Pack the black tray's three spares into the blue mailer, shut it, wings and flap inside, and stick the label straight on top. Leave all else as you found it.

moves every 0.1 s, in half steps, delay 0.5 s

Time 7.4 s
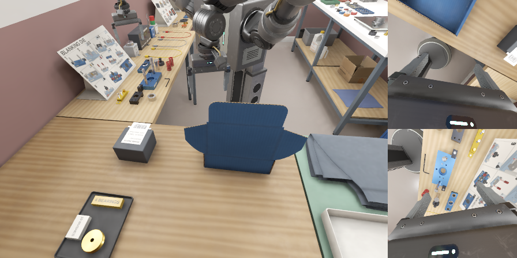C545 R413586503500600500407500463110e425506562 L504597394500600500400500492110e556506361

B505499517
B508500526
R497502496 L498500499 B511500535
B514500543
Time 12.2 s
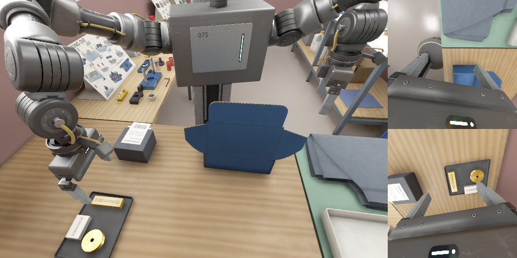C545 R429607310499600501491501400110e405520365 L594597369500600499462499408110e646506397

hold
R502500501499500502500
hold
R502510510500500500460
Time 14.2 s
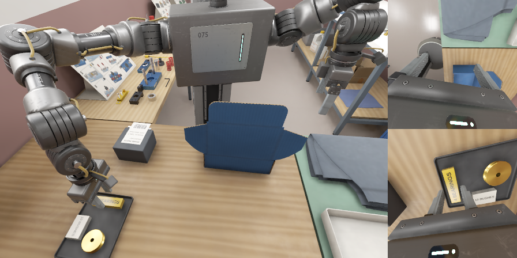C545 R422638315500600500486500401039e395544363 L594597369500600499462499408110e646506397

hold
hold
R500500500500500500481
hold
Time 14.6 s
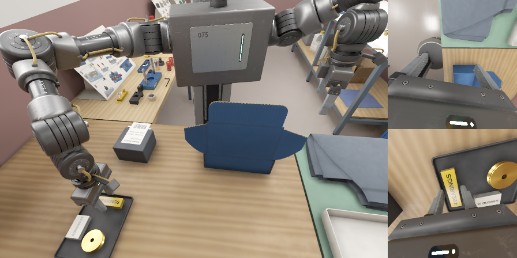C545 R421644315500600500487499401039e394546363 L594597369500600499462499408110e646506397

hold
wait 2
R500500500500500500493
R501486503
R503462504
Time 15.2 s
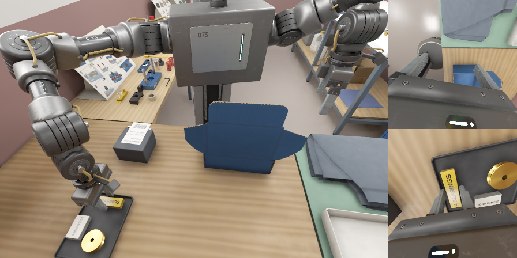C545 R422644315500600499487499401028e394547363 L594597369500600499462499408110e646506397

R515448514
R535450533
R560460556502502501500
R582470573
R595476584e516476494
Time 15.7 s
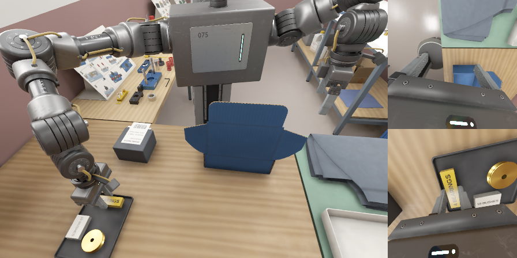C545 R422642315500600499487499401027e394546363 L594597369500600500462500408110e646506397

R595480588e523476489
R599478590e536478480
R599478590e546476473
R599480590e562472468
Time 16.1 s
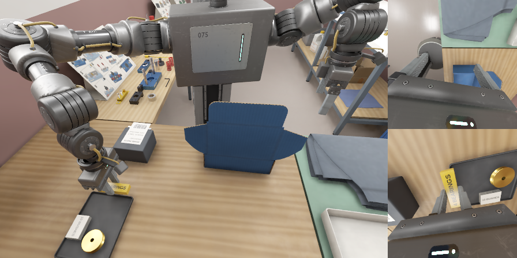C545 R430633323500600499486499401027e393541366 L594597369500600499462500408110e646506397

R599480590e577468464
R599480590e594466461
R599478590503502499500e607462463
R604480584e623462466
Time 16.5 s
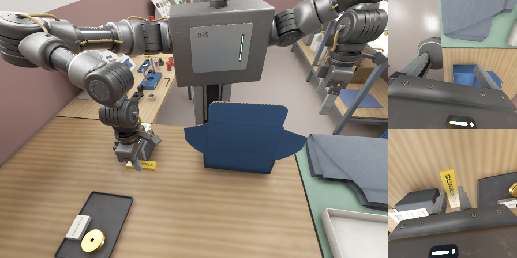C545 R448629338499600499486499401027e398536363 L594597369500600500462500408110e646506397

R609480573e637464473
R618484555e645470481
R627486532e640478490
R633488511501502498500e630488498
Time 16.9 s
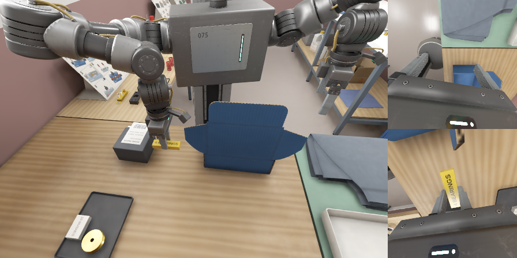C545 R470624358499600499486499401027e413530356 L594597369500600499462499408110e646506397

R633490491
R628494480501502498500
R623496475
R602504478
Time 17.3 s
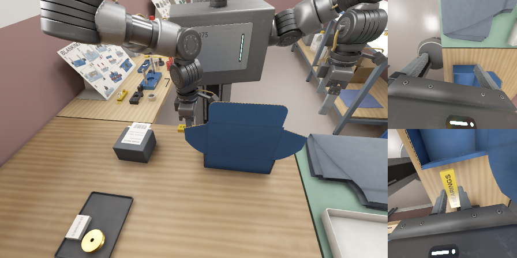C545 R492621371499600500485500401027e440522350 L594597369500600499462500408110e646506397

R571518486
R536522491
R512514494
hold
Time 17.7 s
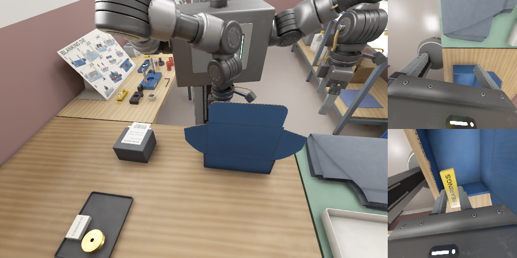C545 R519619369500600501484501401027e465521350 L594597369500600499462499408110e646506397

hold
hold
R499514506499502502500
R499532511
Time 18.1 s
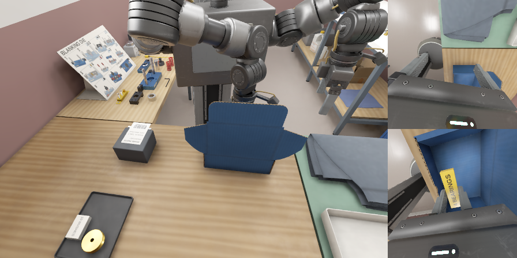C545 R532622366500600501484501401027e478525351 L595597369500600499462499408110e646506397

R497558510e521536493
R498576504
R499578502
R500566500
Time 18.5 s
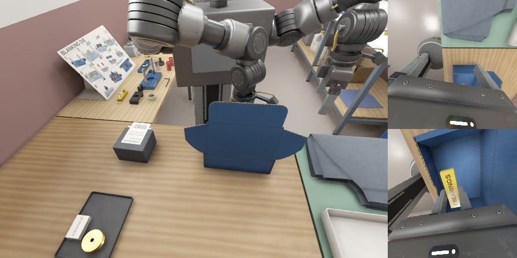C545 R532622366500600500484500401027e478526351 L594597369500600499462499408110e646506397

R500548500
R499532502
R499516502
R500504500
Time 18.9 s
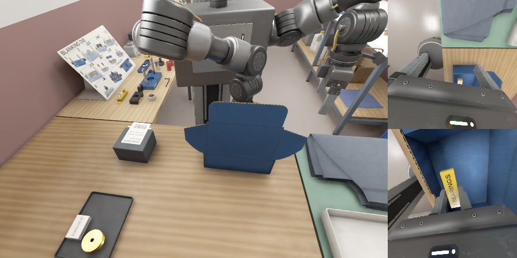C545 R531635368499600500483500401027e482533349 L594597369500600499462499408110e646506397

hold
hold
R500500500500502500510
R500500500500502500507
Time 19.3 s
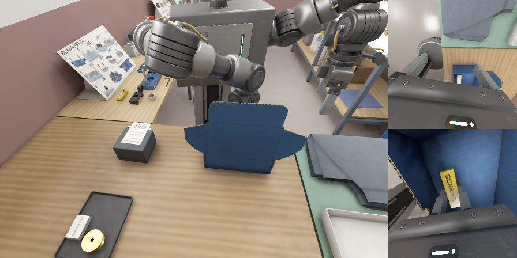C545 R531644368499600500483500402027e484542348 L594597369500600499462499408110e646506397

R500500500500500500500
hold
R500486500
R500462500
R498432499
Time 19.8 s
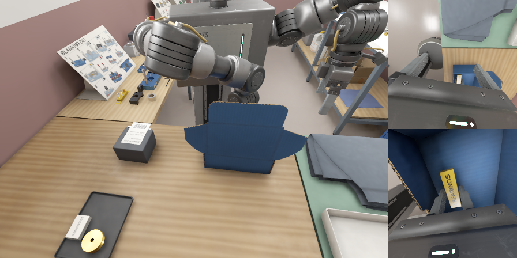C545 R532644368500600500482500402037e484542348 L594597369500600499462499408110e646506397

R497408501
R482408505
R460428509e453436510
R428458516
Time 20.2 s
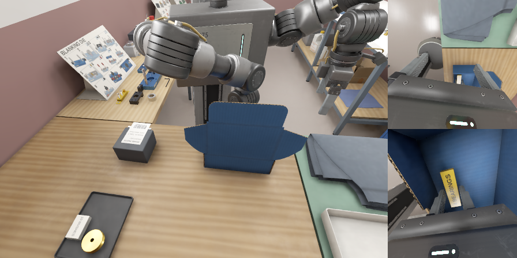C545 R532642368500600500482500402034e484541348 L594597369500600499462499408110e646506397

R397484521
R378502523
R369508523500498500500
R386508516e406500497
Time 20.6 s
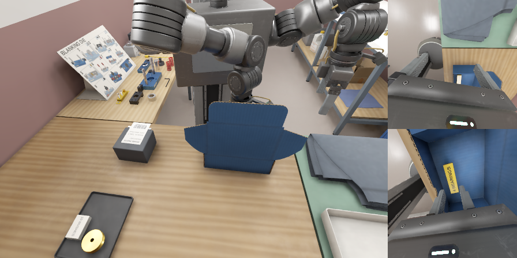C545 R529625368500600500482500402034e479529350 L594597369500600499462499408110e646506397

R420506504e428500501
R447504494
R456504490
R458506491502498501500e459486511
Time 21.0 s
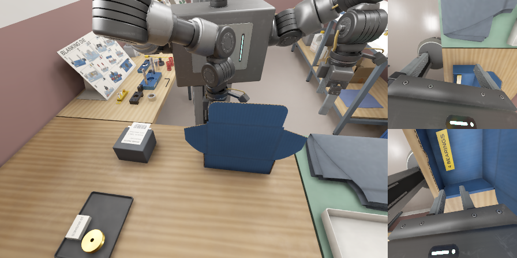C545 R509622372500600500482500402034e463523349 L594597369500600499462499408110e647506397

R454506489e485428540
R435506469e462424546
R415506441
R402510422500500500500e364532519
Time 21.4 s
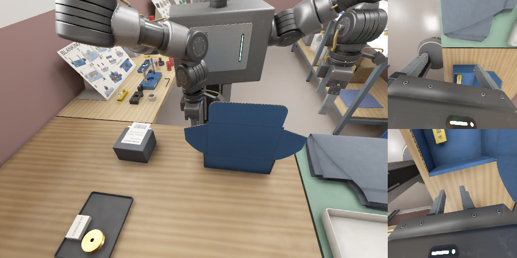C545 R494623373500600499483499401034e447524349 L594597369500600499462499408110e646506397

R399514411e359562516
R400516407e372570520
R407514408e395564525
R410512410499498502500e414556525
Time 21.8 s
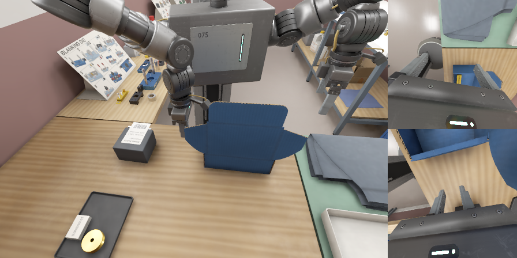C545 R483625370500600500484500401034e440514355 L594597369500600499462499408110e646506397

R408510409
R405512407
R405514407
R406514406e478534505
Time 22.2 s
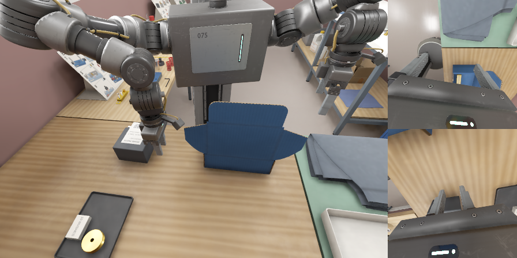C545 R461628350501600500484501401034e412524359 L594597368500600500462500408110e647506397

R408512406e488534497
R409512407
R409512407497498501500
R412512406e527528471
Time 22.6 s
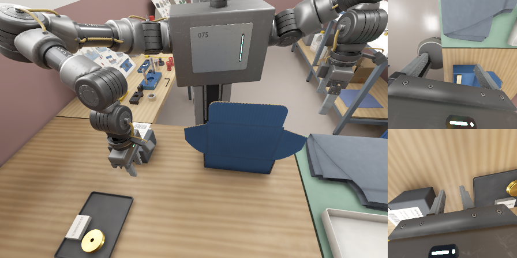C545 R442630332501600501485501401034e398533364 L594597369500600499462499408110e647506397

R416514413e538534463
R437520434e537536465
R466528461
R487524480
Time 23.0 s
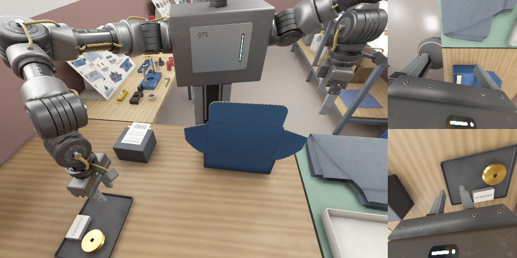C545 R422633314501600501485501401034e395539364 L594597369500600499462499408110e646506397

hold
hold
hold
hold
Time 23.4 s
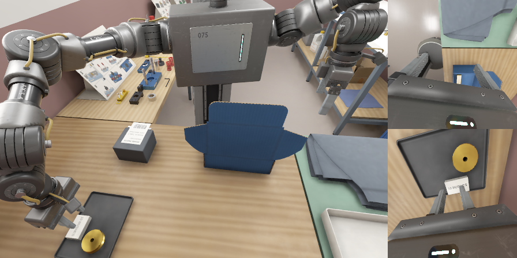C545 R407636299501600500486501401034e401546358 L594597369500600499462499408110e646506397

hold
hold
hold
R502498501500500500540
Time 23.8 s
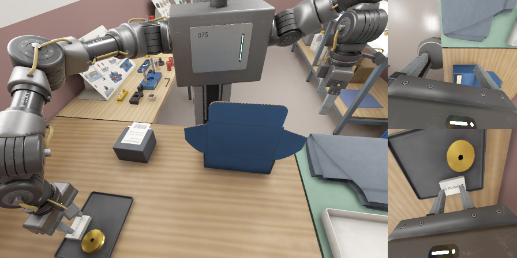C545 R406639297500600500486500401034e403548356 L594597369500600499462499408110e646506397

hold
R500500500
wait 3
R501504498
R503518499502498501500
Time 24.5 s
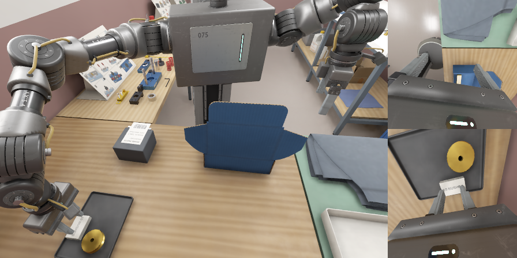C545 R406639297500600500486500401044e403548356 L594597369500600499462499408110e646506397

R503530499
R501534498
R500526500
R500514500
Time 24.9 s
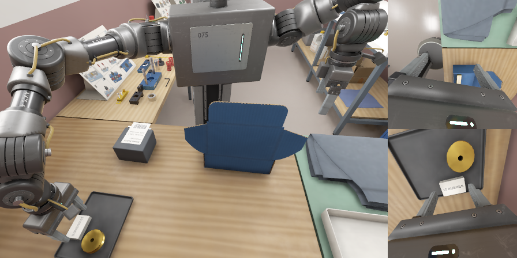C545 R406639297500600500486500401074e403548356 L594597369500600499462499408110e646506397

hold
hold
hold
R500500500500500500481
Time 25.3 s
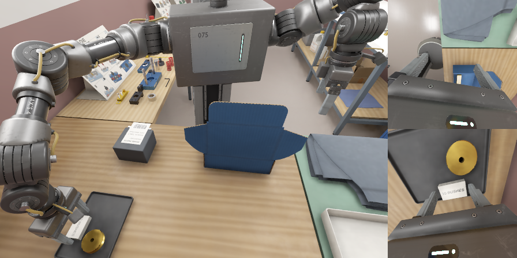C545 R406644297500600501487501401074e405551355 L594597369500600499462499408110e646506397

hold
hold
hold
hold
hold
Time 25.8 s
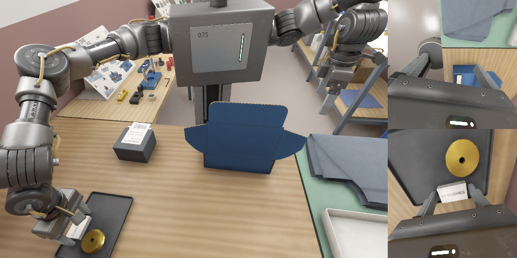C545 R406646297500600500487500401074e405553354 L594597369500600499462499408110e646506397

R500490500
R501468503
R510450511
R528448529
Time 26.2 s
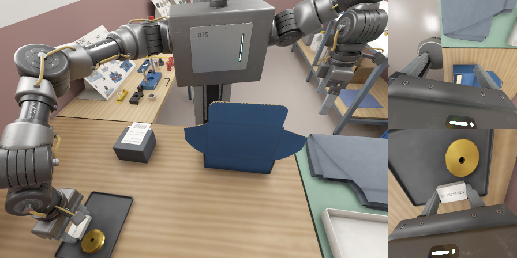C545 R406646297500600500487500401060e405553354 L594597369500600499462499408110e646506397

R551460551
R572472572
R585478586
R592480591
R593480592501502498500
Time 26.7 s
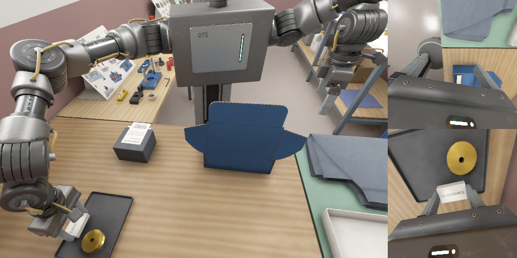C545 R407640298500600500487500401060e403549356 L594597369500600500462500408110e646506397

R592480594e498482508
R591482593e509480500
R592482591e520480490
R592482591e531480482
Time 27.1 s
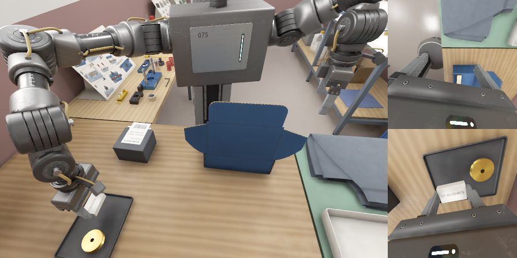C545 R420634311499600500487500401060e396543362 L594597369500600500462500408110e646506397

R593482592503502499500
R593482592
R593482592
R593482592
